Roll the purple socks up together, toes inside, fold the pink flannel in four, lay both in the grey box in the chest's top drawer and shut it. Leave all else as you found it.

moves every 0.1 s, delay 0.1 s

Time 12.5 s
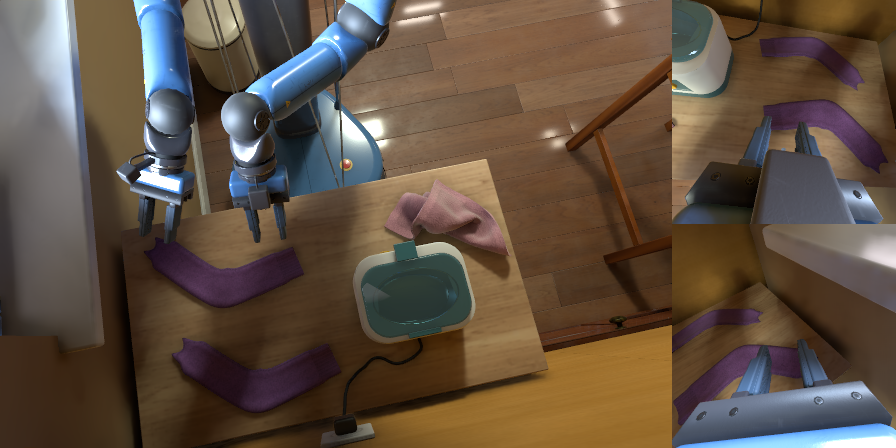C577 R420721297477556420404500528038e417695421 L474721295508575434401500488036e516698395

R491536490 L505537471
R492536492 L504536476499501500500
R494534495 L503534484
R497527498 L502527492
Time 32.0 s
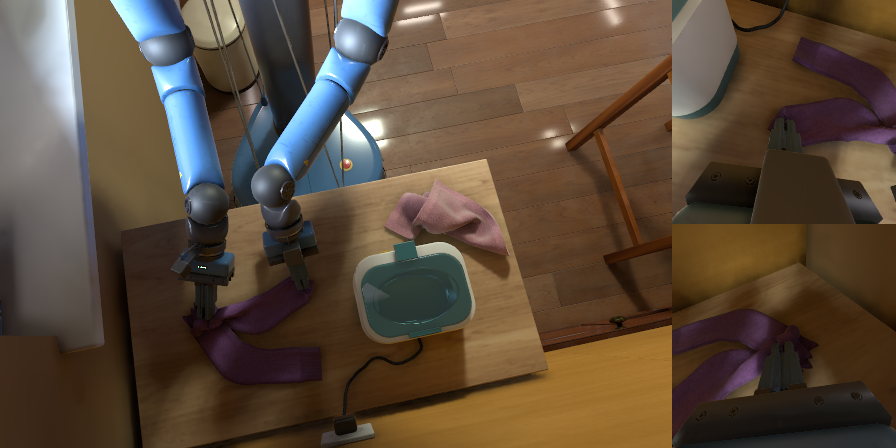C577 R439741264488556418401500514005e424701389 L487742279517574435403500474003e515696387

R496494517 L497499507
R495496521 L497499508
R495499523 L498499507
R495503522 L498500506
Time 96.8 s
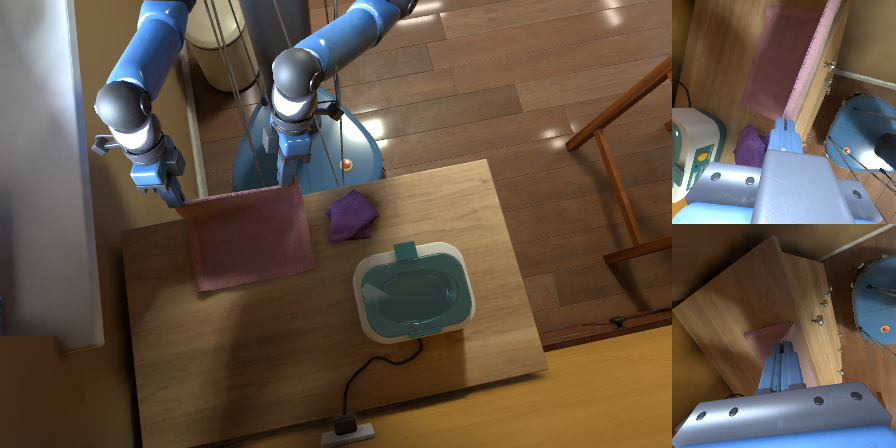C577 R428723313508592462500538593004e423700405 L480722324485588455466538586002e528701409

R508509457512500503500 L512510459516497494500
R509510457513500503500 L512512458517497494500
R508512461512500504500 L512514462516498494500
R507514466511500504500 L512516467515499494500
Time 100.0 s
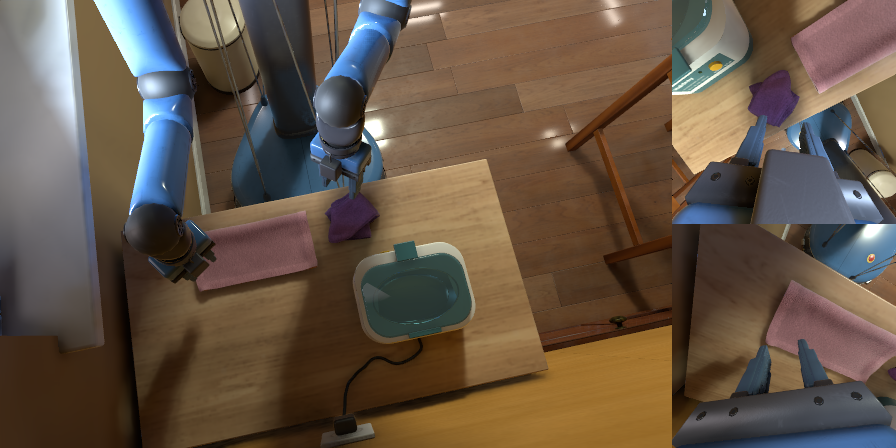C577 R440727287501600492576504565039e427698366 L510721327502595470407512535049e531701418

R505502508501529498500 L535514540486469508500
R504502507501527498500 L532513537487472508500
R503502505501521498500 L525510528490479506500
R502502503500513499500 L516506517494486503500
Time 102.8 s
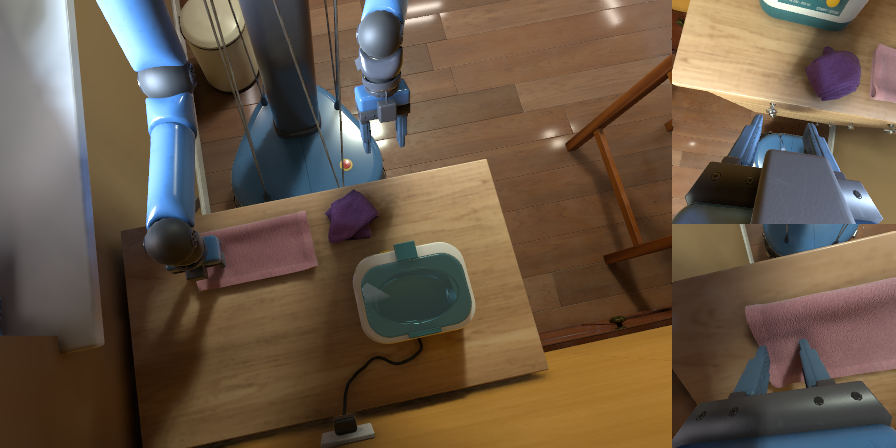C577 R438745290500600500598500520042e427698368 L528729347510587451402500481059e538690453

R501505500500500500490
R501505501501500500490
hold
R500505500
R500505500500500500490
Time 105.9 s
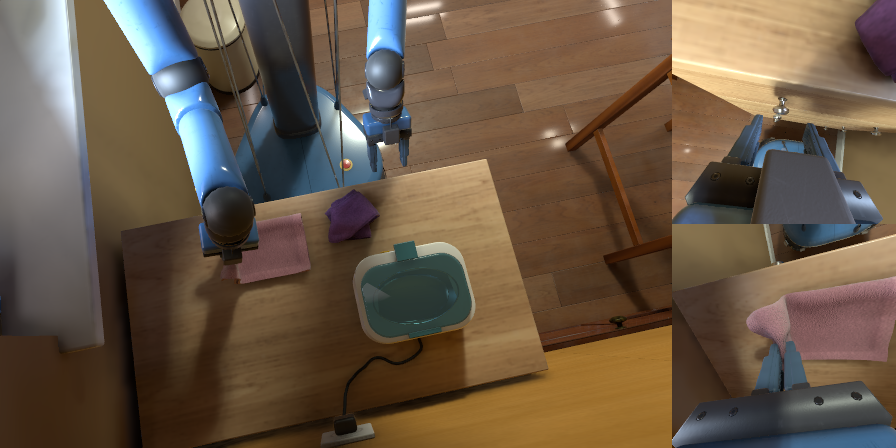C577 R456730294472595486593530519009e435697368 L534765347510584447402500481059e530690454

R537507506492498518500 L505532486
R534512507493498516500 L503527484
R531513507494499514500 L503523485
R523515505496499508500 L502516490
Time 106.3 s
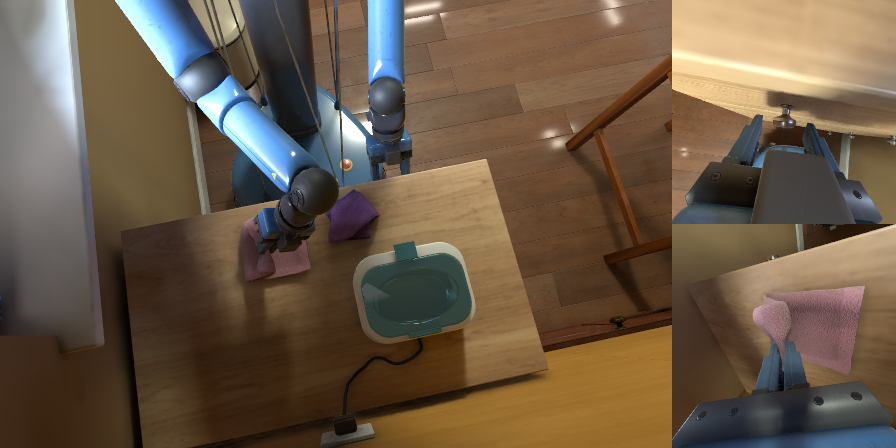C577 R471734296449583476582555516009e446695368 L536778341511584447402500481059e529695444

R514515503498499503500 L501510494500500500460
R507512502 L500505497500500500460
R504508501500500499510 L500501499500500500460
R501503501501500497500 L500499500500500500460
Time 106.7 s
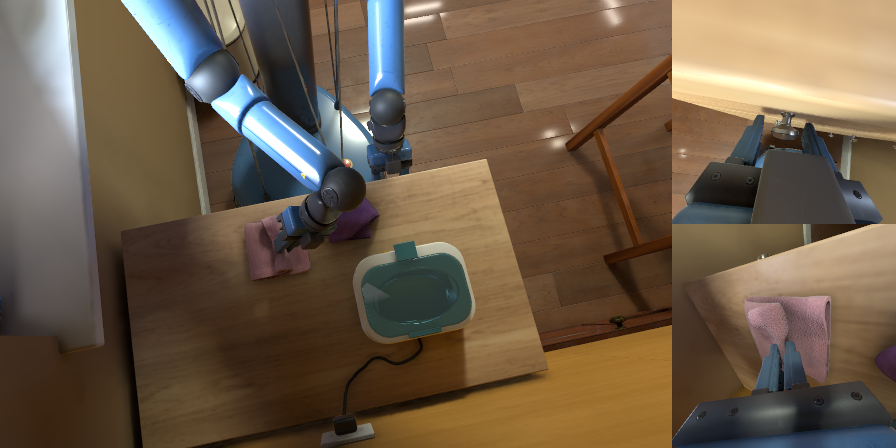C577 R476740297447581474580558516009e448694367 L537780339511584447402500481040e528696442

R500499500503501495527 L500499500500500500460
R500497500504501491500
R501495500506501487536
R502495501507502484500
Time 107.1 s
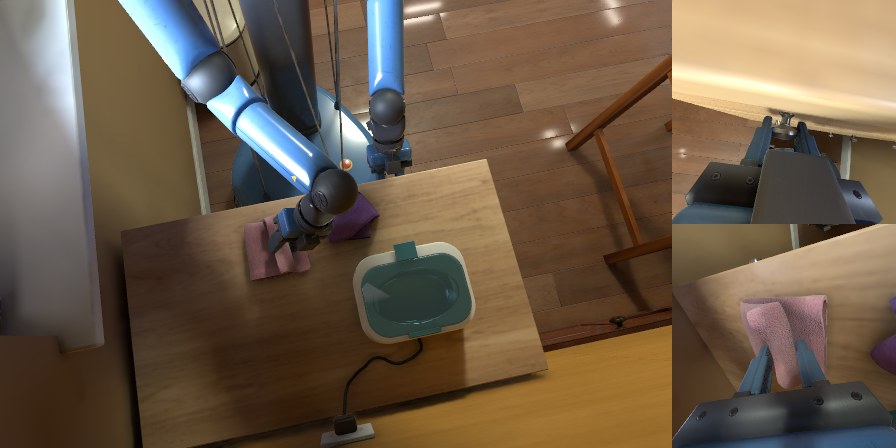C577 R476738297458589480587545518050e446695367 L536780339510584447402500481034e528696442

R506496501508502483508
R510497502508502484500
R514498503507501485488
R518499504506501486500
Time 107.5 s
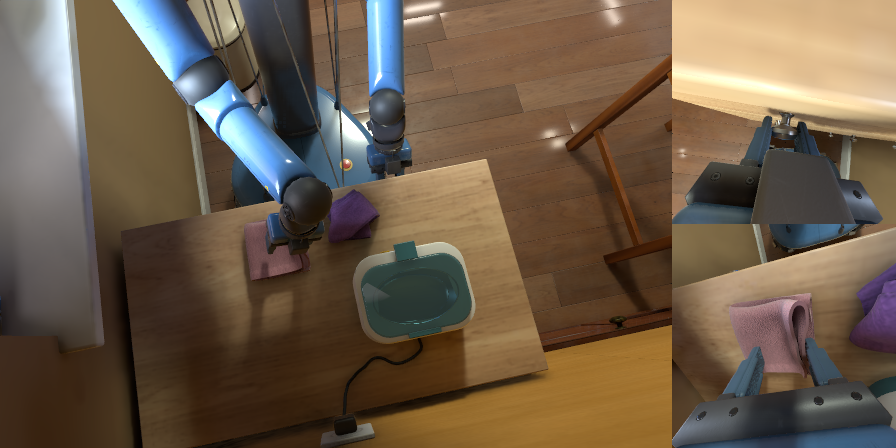C577 R480737298481598491596520519050e443695365 L536780339510584447402500480034e528696442

R520499504506501487484
R520495504506500489500
R518489504504500491500
R509479500500500494500
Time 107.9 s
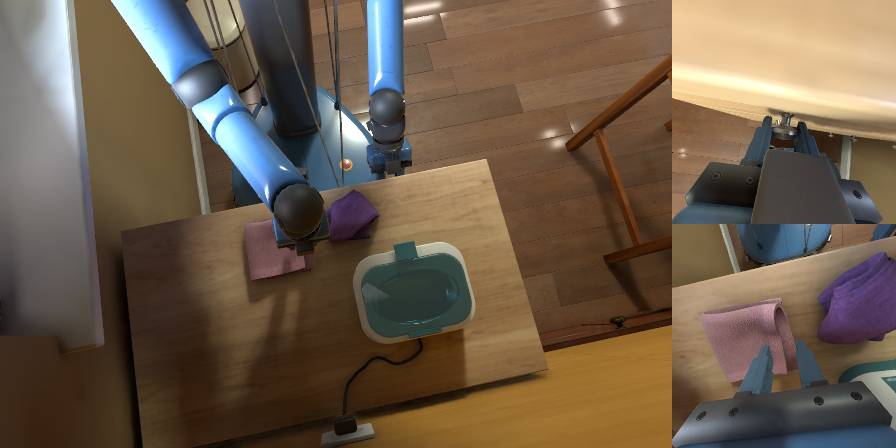C577 R488735300498600499598502519034e443694363 L536780339510584447402500480034e528696442

R497472495497500496511
R482477488496500498500
R473486484496500499514
R476492486496500499500
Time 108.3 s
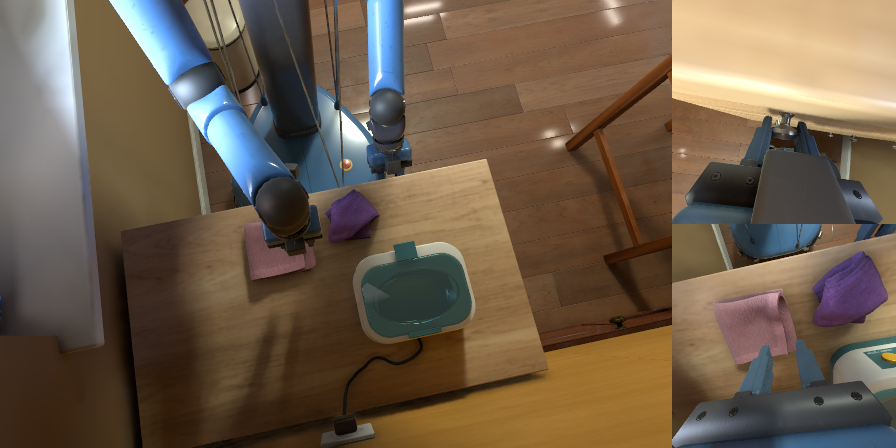C577 R482725295503600494598499520048e441695362 L536780339510584447402500480034e528696442

R485495490
R493498495
hold
hold
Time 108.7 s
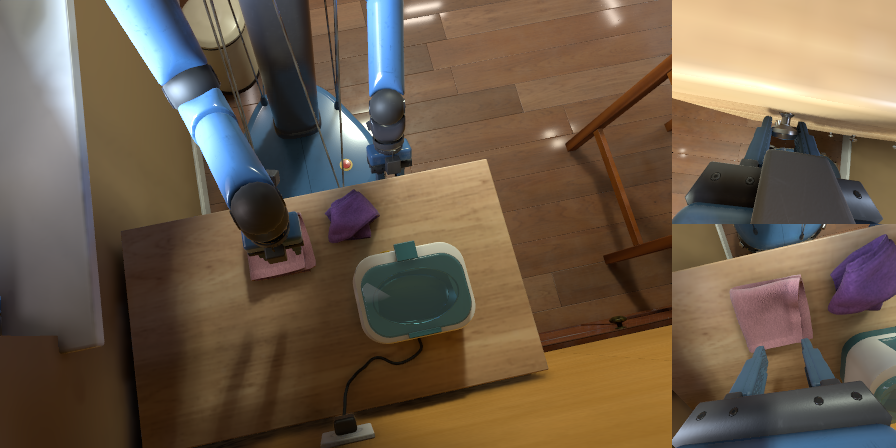C577 R478724293503600491598499520048e439695362 L536780339510584447402500480034e528696442

hold
B496500500
B486500500
B471500500
B457500500
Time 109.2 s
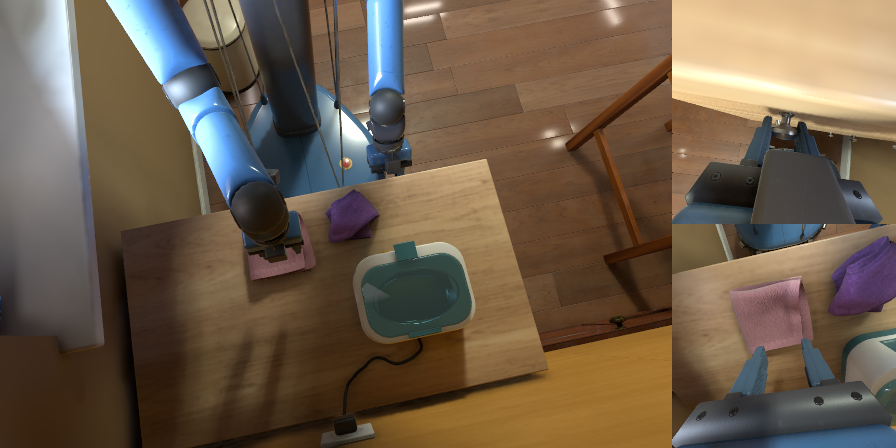C577 R478725295503600492598499520048e438695368 L536780339511584446402500480034e527696446

B447500500
B442500501
B443500501
B450500500
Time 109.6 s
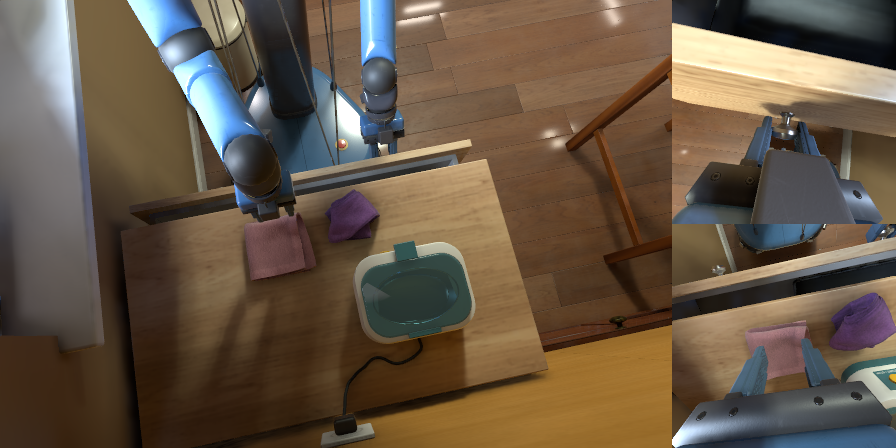C577 R472724320503600491598499520048e433695392 L531780365511584446402500480034e522696471

B461500500
B475500500
B489500500
hold
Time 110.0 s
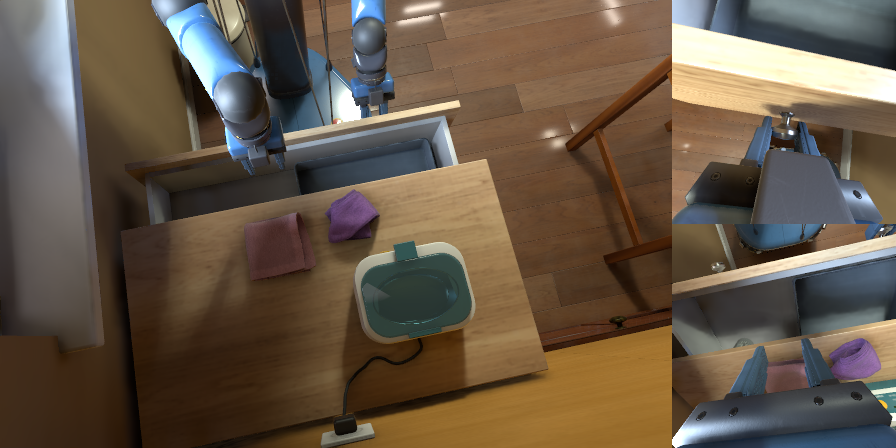C577 R469724336503600491598499520048e431695405 L528780382511584446402500480034e520696484

R501501498
hold
hold
hold
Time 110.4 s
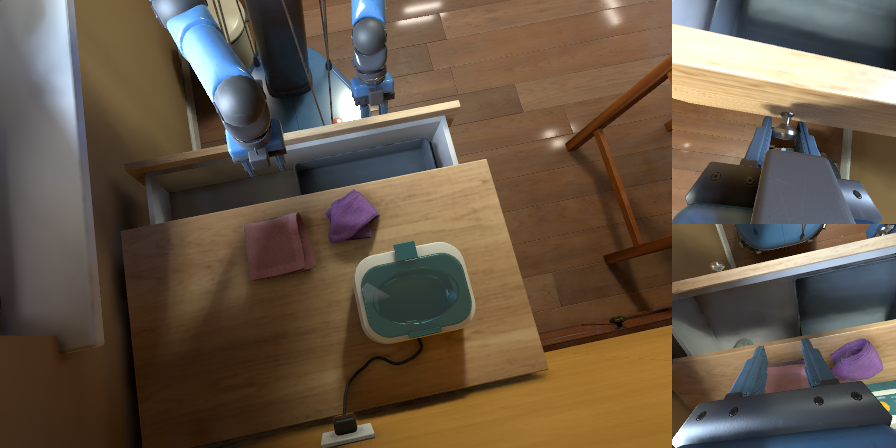C577 R470724334503600492598499520048e431695404 L528780381510584447402500480034e520695484

L499499507 B500500500
L498499514
L495499526
L493499536
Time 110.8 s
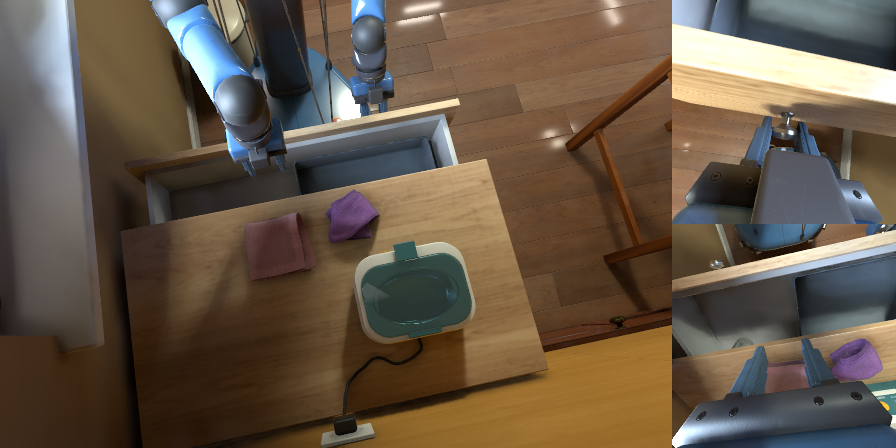C577 R470724334503600492598499520048e431695404 L527780384511584447402500480034e521694488

L492500542
L492500541
R500499501 L494500531
R499500497 L496500520501500501522
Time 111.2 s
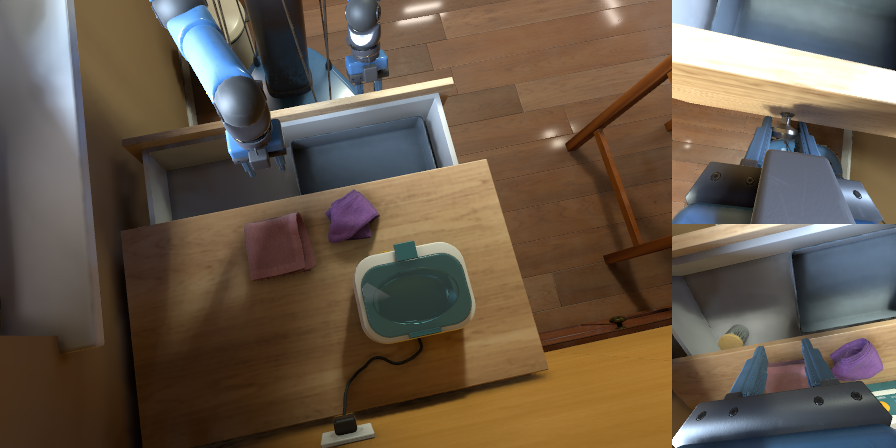C577 R469724335503600491598499520048e431695404 L524780400511584446402500480034e527688499

R498501489501500499500
R496501481502500497500 L500499503
R494501476503500496500 L500493503501501500500
R493501475503500497500 L499486504503500501500
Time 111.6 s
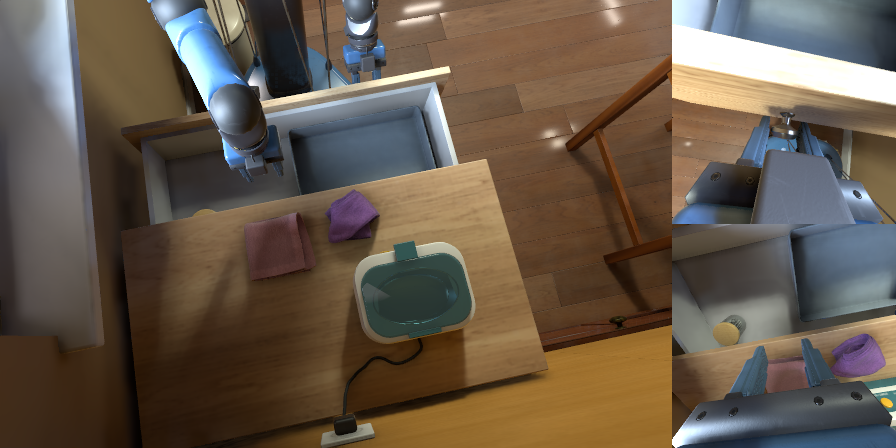C577 R468724329506600494598495520048e431693398 L524780403511584447402500480054e529687501

R493501474502500497500 L497473506506500502500
R492501473502500496500 L495461505508500502500
R492501473502500496500 L490452502508500501500
R493501473502499496500 L486446497506500501500
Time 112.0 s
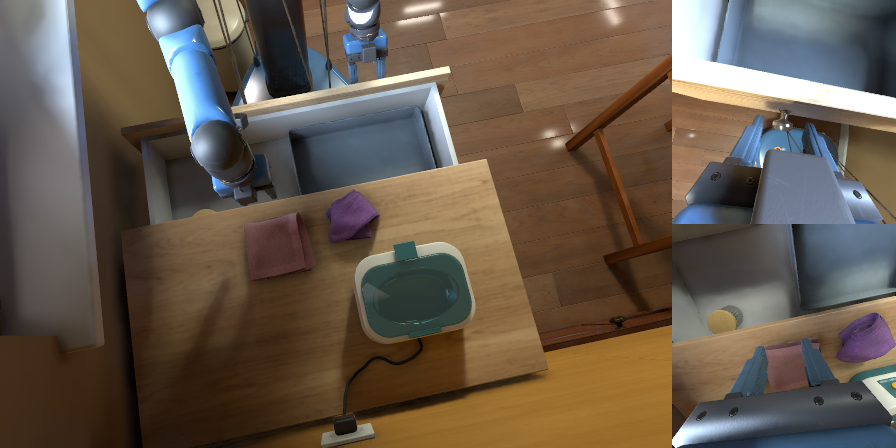C577 R465725317511599498598489519048e431688389 L522766405509589455402500480056e531684505

R493501473502499496500 L485444492505500501500
R493501473503500496500 L485446486505500501504
R493501475503500497500 L486453472506500501500
R493501476502500497500 L489462459506500501509
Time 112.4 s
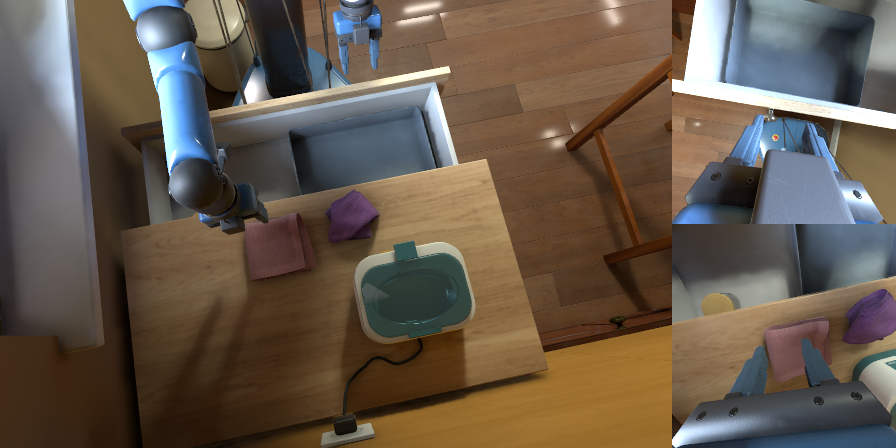C577 R462726305517598502597483519048e430682378 L516742400507592462402500481056e534689496

R494501482501500497500 L493473448506500501500
R496501489 L497483442506500501509
R498501495 L500488440505500501500
L500488441505500501505
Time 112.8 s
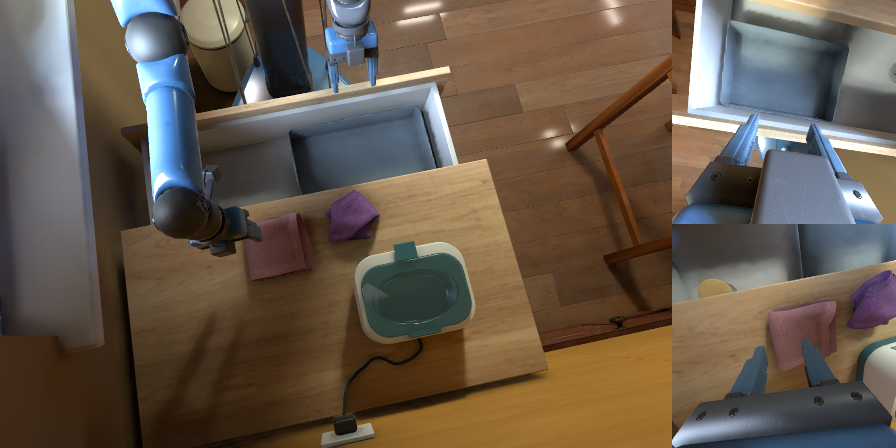C577 R459726298520598504596479519048e429678373 L513732377505595471402500481069e523700465

R501499501 L500488442505499501500
R501499501 L499488442505500501505
L499488442505500501500
L499488441504500501504
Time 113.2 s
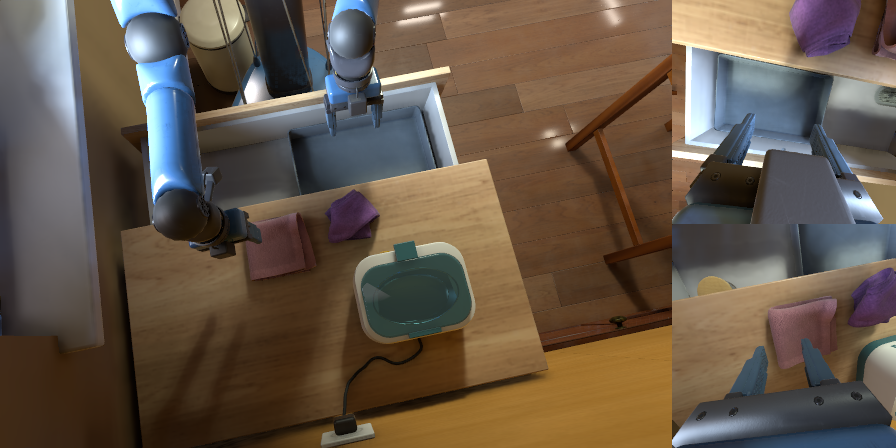C577 R460726298520598504596480519048e429678373 L513727354504597478402500481079e519700441

L499488444504500501500
L499489449504500501500
L499492462503500500500
L500495477501500500500
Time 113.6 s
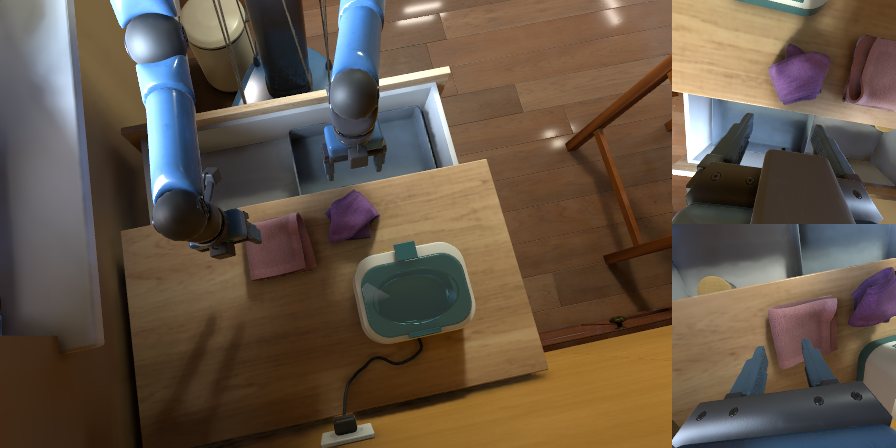C577 R459726298520598504596480519048e429678373 L512722327503599486402500481083e517690409

L500497490
hold
hold
hold
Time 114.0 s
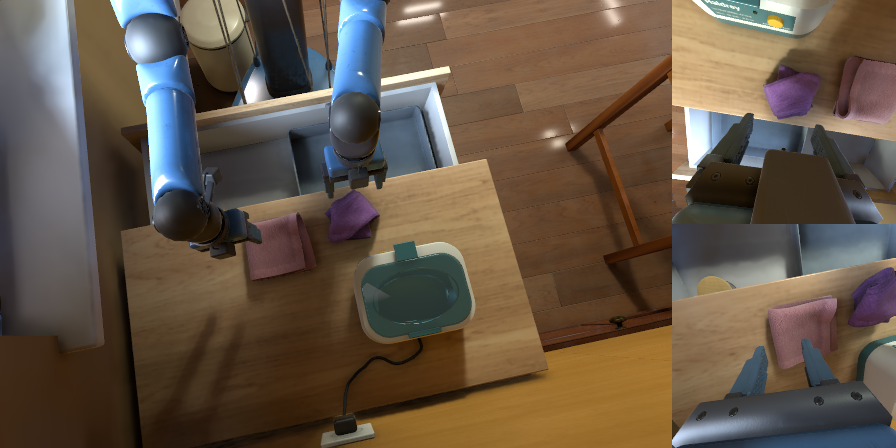C577 R459726298520598504596480519048e429678373 L512721323503599486402500481083e517688407

R500502500 L499503498501497500503
R499506501 L499505495503493501507
R499511503 L498509490505487502500
R498514504 L498514487507483503508
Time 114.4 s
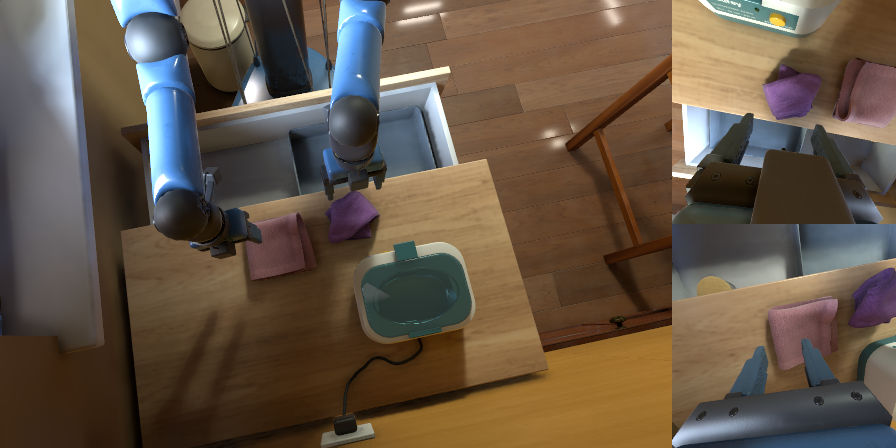C577 R459728299520598504596480519048e429679374 L512723322503599489404500473090e516686403

R499518503 L497522487507483503500
R499522503 L498528489506486502500
R499523502 L499531494503492501500
R499520501 L499531499
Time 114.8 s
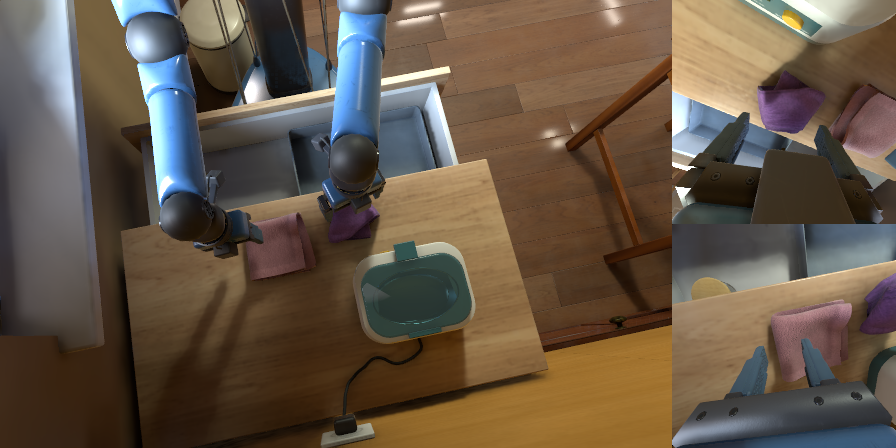C577 R459737300520598504596479519048e428680376 L511734316501600500412501452094e516680396

R500515501 L500526501
R500512501 L500519501
R500509500 L500511500
R500505500500500500488 L500506500500500500490
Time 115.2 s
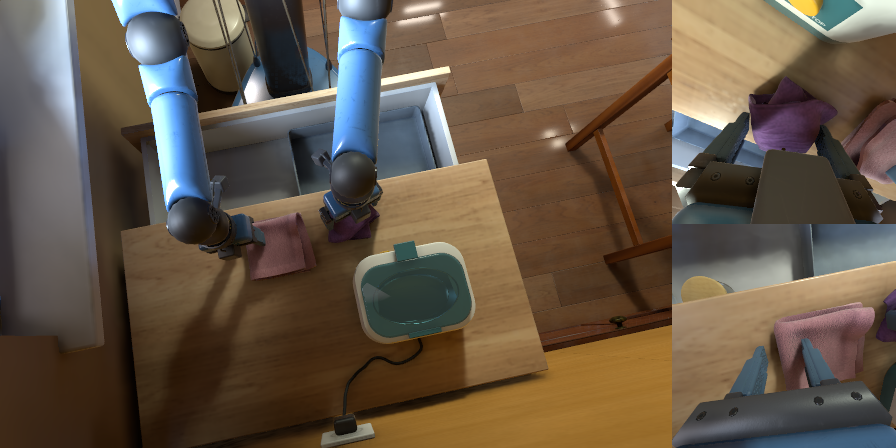C577 R459744300520598504596479519048e428680375 L511744316500600500413500451094e516680396

R501502500 L500503500500500500490
R502501500500500500472 L501502501500500500490
R504501501 L500501500
R507501502500500500460 L500501500501500500490
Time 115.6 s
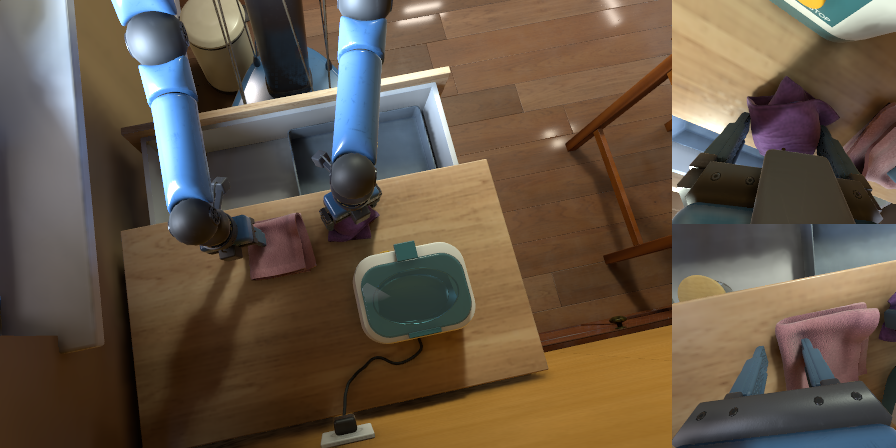C577 R459744300521598504596479519040e429680375 L511745316500600499413500451084e516681396

R507501502500500500467 L500501500501500500490
R507501502 L501501501500500500490
R507503503 L501501501500500500490
R506504502 L501501500501500500490
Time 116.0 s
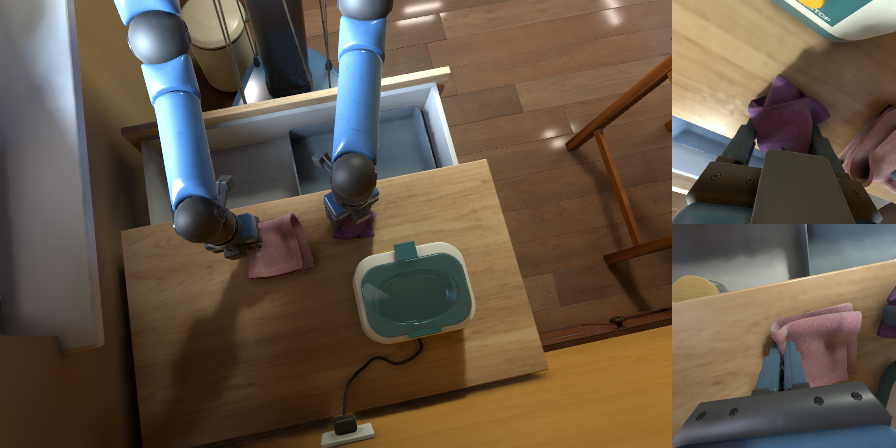C577 R462743300521598503596479520009e430680376 L510745317500600499413499451064e517681396

R505504502 L501501499501500500490
L501501499500500500490
R502504502501500500500 L501501500500500500490
L500501500500500499490
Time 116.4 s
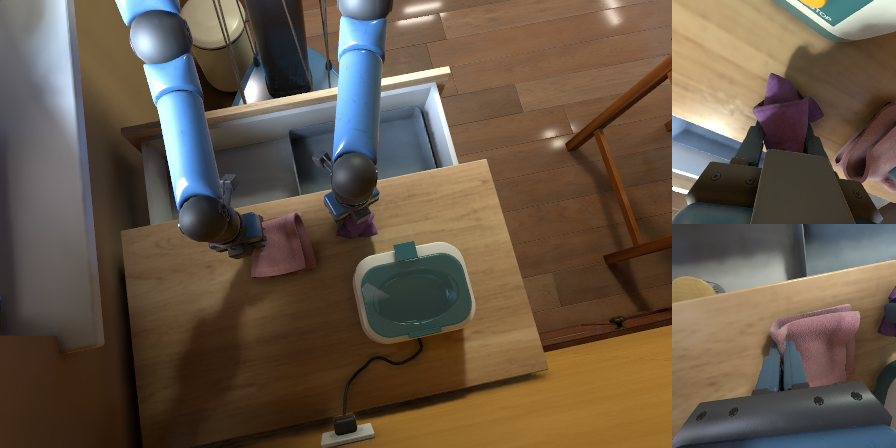C577 R463743301520598503596479520009e430680375 L511745316499600500413499451045e517681396

L500501500500500499490
L500501500500500500490
L501501500501500500490
L501501500501500500490
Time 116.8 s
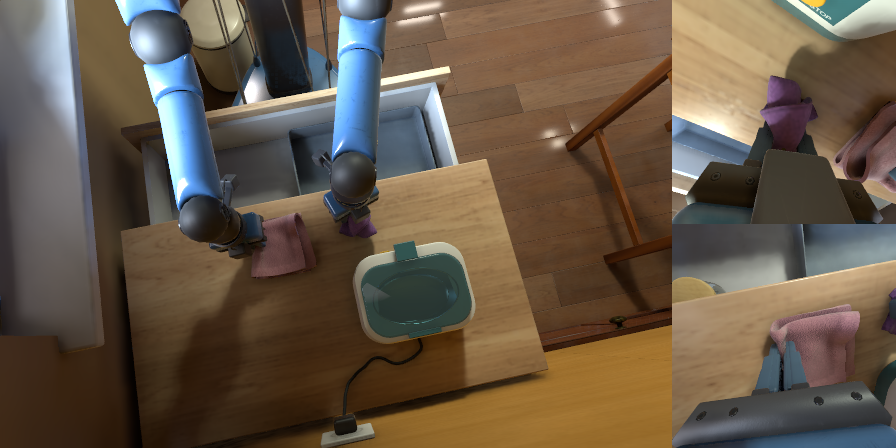C577 R463743301521598503596479519009e430680375 L510745317500600499413500451027e517681396

L501501499500500500490
L501502500500500500490
L500502500500500500490
L500501500501500500490
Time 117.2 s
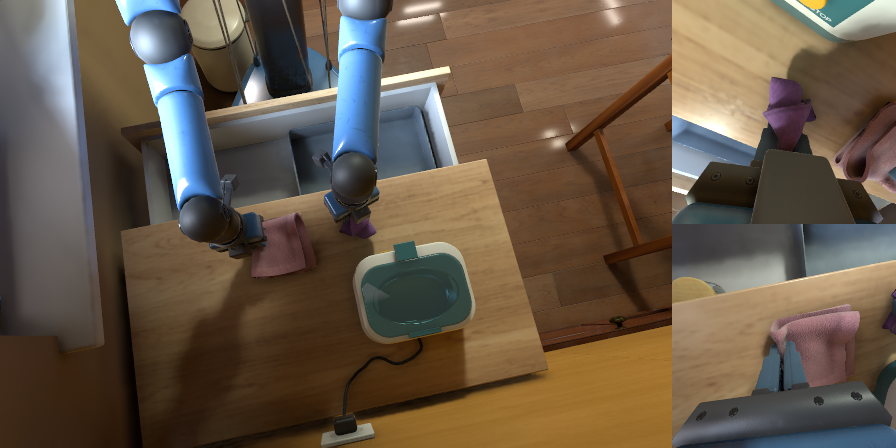C577 R463743301520598503596479519009e430680375 L511745316500600499413500451020e517681396

L500502500501500500490
L500502500500500500490
hold
hold
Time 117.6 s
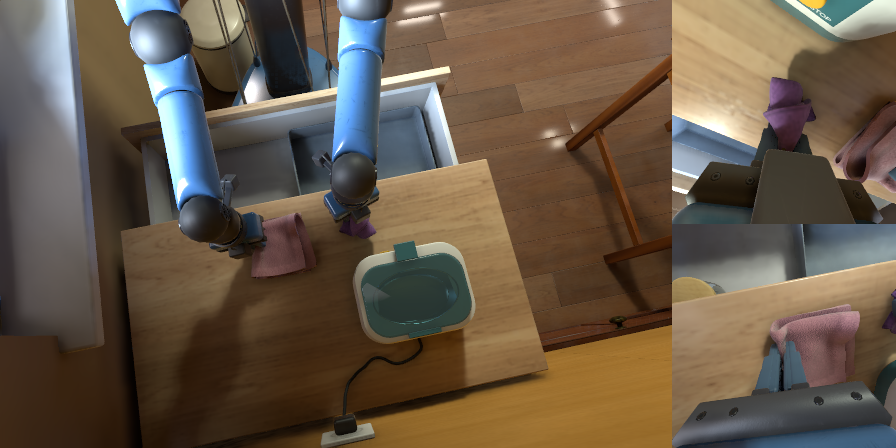C577 R463743301520598503596479519009e430680375 L511745316500600499413500451019e517681396

R503499502501500499500 L502496501
R506492502501500498500 L503488502
R510480503501500496500 L505476505
R514467505501500494500 L508465508500501500500
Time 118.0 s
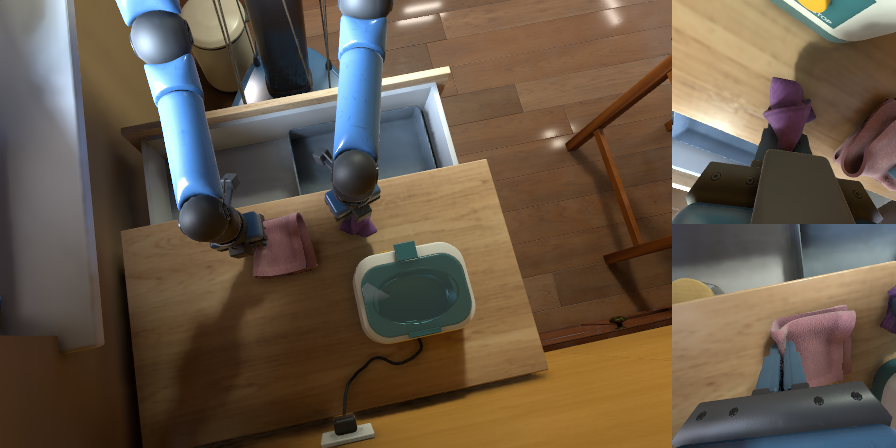C577 R465741301522597504595477519008e431680376 L512741317500600500413500451019e517682398

R518460511501501492500 L514462516498504499500
R522457517500501491500 L522464525496509498500
R526458525498501491500 L530471534493514497500
R529462532498501491500 L535479539491517497500
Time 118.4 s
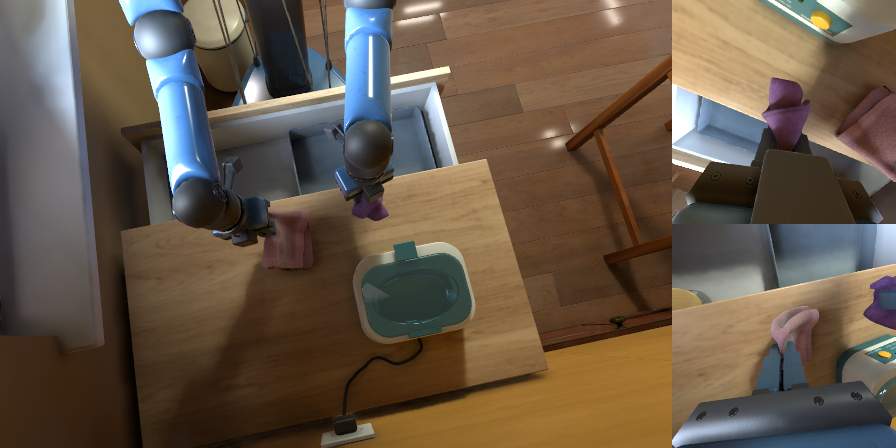C577 R473723306533594503593467518008e431684381 L519725325502600494408499460019e521689408

R534472538498502491500 L535486541492516497500
R539483542498501492500 L533490538493512497500
R541497544499501494500 L527496532495507497500
R542507544500501496500 L521501527497503498500
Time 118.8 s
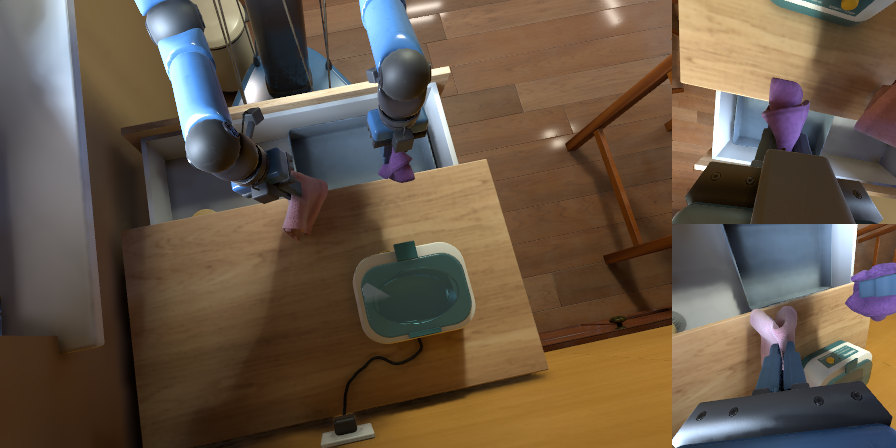C577 R489713323543590499589458518008e434690393 L534719342503598481402499479019e524697426

R542511544500500497500 L519503524498501499500
R541511544499500496500 L519503524
R541511544499501496500 L519502524498501499500
R541512544500501497500 L519502525
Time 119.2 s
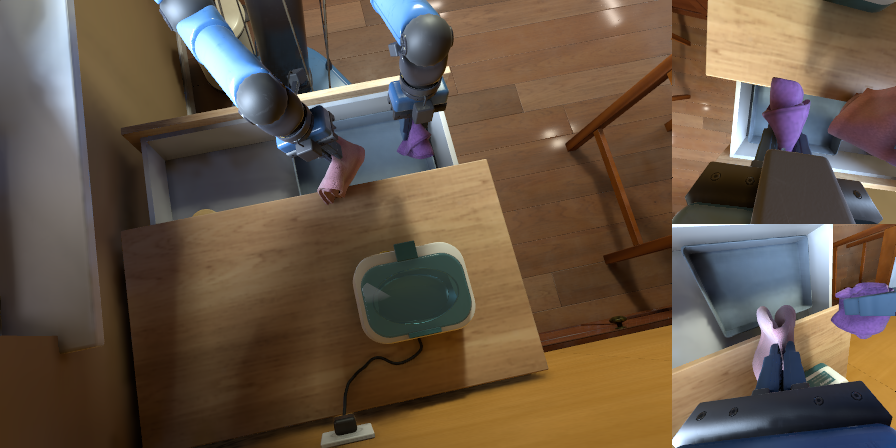C577 R508717343547588497587454517008e436694406 L543721353504598478402500480019e525699437

R540515543500500497500 L518504524498500499500
R538520540500499497500 L516508522
R529532530502499498500 L511515516501501500500
R519543518505498499500 L505521509504501501500
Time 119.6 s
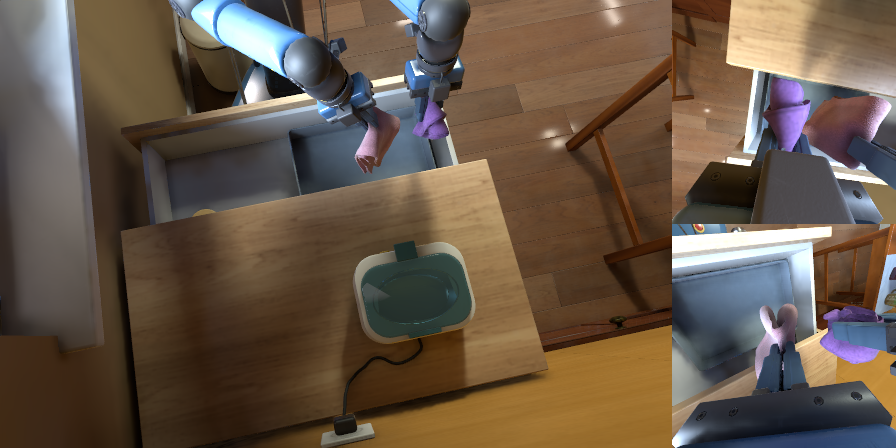C577 R525725361549587497586452518008e438696413 L550723363505597476402500480019e523700446

R510550507506497499500 L500525503506501501500
R505552501506496500500 L498527500506500501500
R502553499507496500500 L497528498506500501500
R500551499507496500500 L496527499506501501500
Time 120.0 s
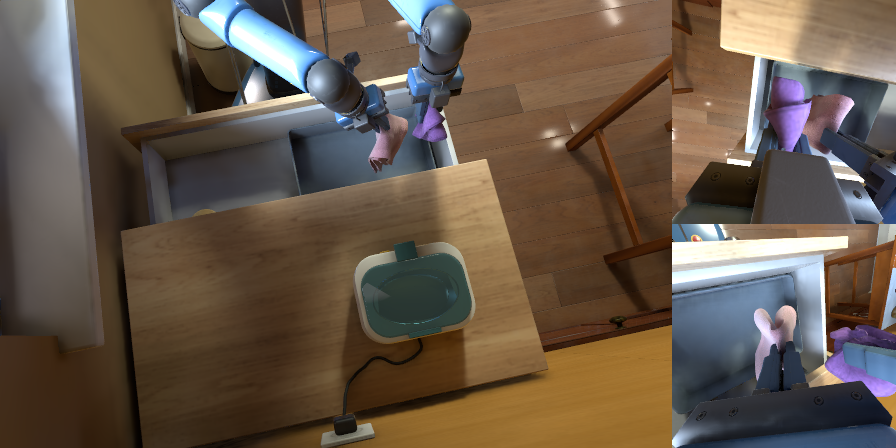C577 R530748364549587508585451517008e440695411 L550735364503599484402500480019e523700445

R494546498505497501500 L495529499505501503500
R486538497504498501500 L493531499504501506500
R475525495 L490533499502501509500
R466514493 L488533498500502511500
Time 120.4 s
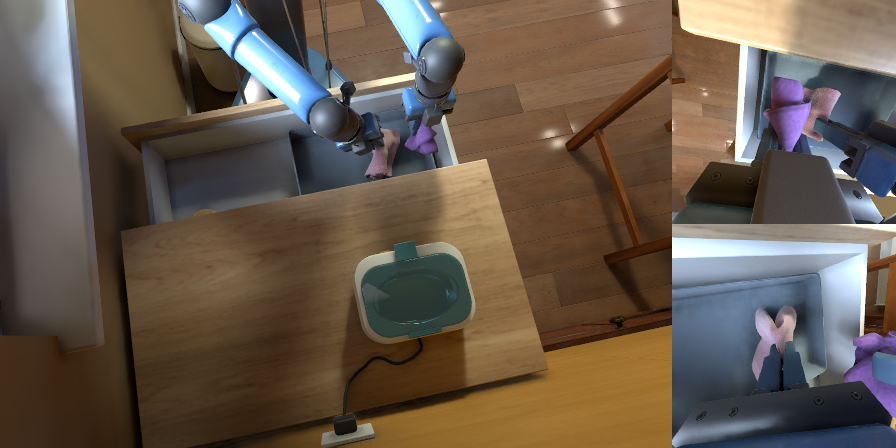C577 R526767363547587516585451517008e441693407 L548748364496600492402495480019e524700443

R463511493 L487535498500502511500
R465512493 L489537498500501510500
R470515494 L491539498
R476518495 L494541499500500502500
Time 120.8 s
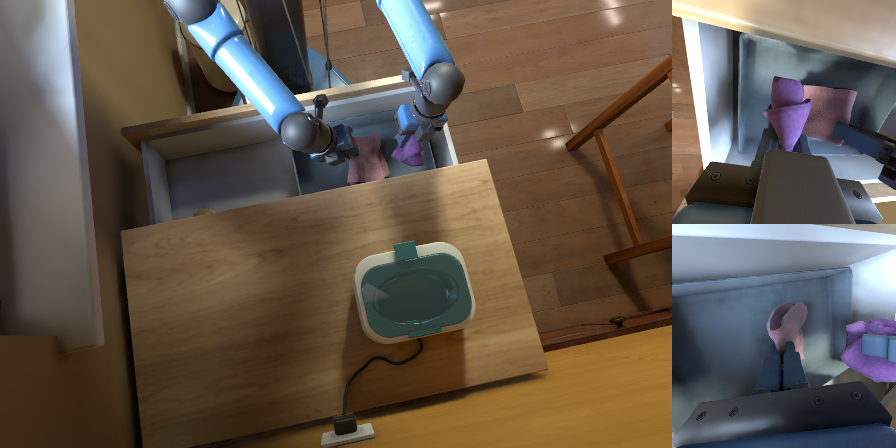C577 R510772360547587516585450517008e433696409 L543765363481598493404480482019e525700441

R479519495 L495541499
R480519496 L496537499
R483517497 L498529500
R486513497 L499522500
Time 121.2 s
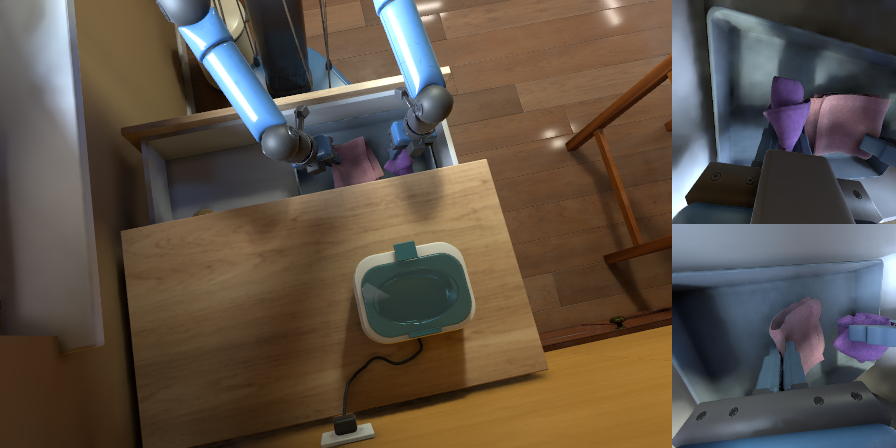C577 R501781358547587517585450517008e431696408 L541782362481598493404480481019e526699437

R491508498 L500514500
R495505499500500500510 L500508500499500501517
R498502500500500500508 L501504501
R500500500500500499524 L501501501500500500540
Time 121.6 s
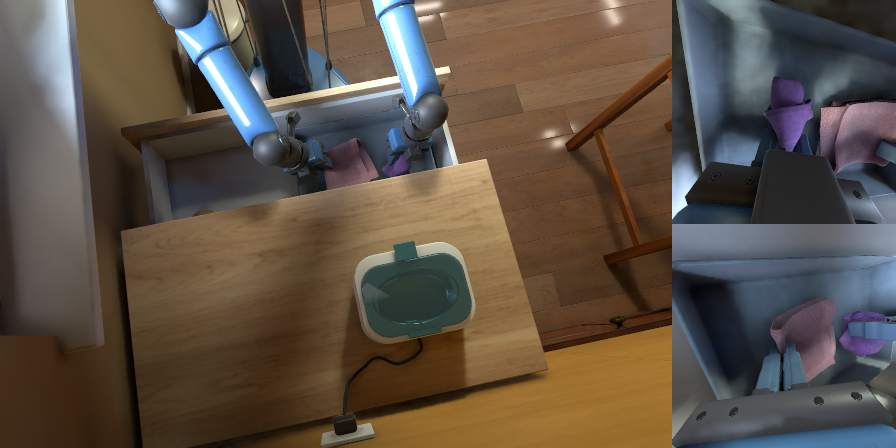C577 R497784358547587516585451517008e431696407 L541788362480598492404479481019e527699436

L499500500500501500540
R500500500 L498500500500501500540
hold
L500499500
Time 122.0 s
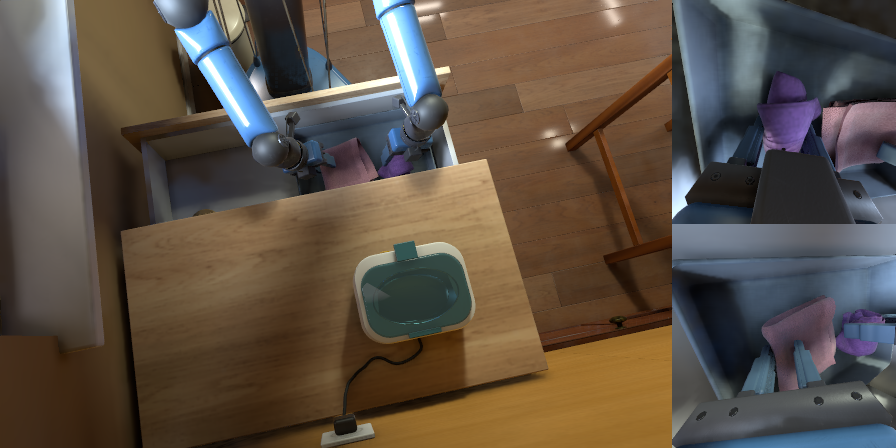C577 R497784358548586516585450517032e431696407 L541788362481598493404480482066e527699436

hold
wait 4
L501500501
hold
hold
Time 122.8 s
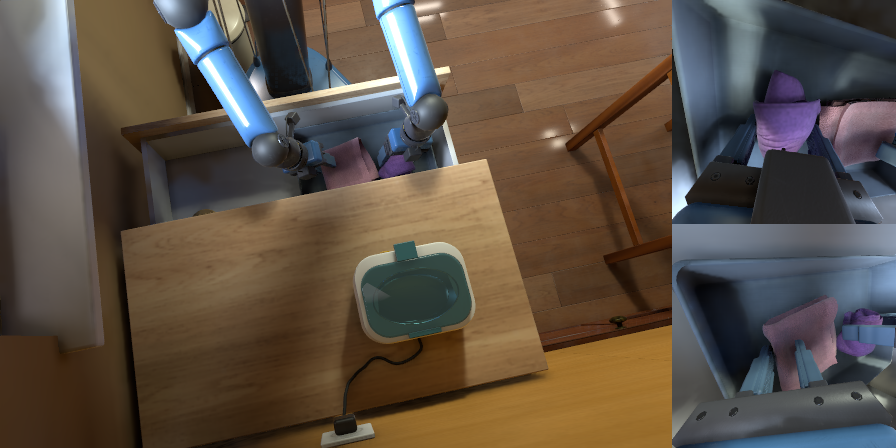C577 R497784358548586516585450517032e431696407 L541788362481598493404480482070e527699436

hold
R498497500500500502500 L500496500
R495492499499500503500 L500490500
R493484499498500506500 L501479500
